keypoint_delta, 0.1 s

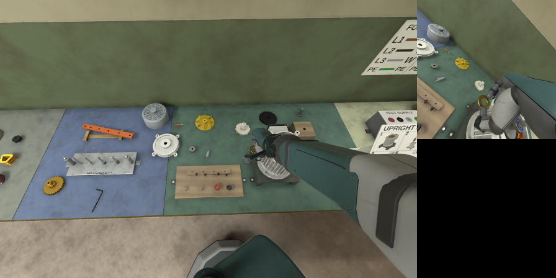R 168 589 322, 0 100 0, -2 0 100, 14, tips 17 26 107, 17 66 108, 6 44 63. Base. Head 58 58. Camera 1609, 0 85 53, 100 0 0

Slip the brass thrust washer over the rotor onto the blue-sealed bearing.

R542468514500500514504500486t500504498i501494497m500500500 B500500500 E500500
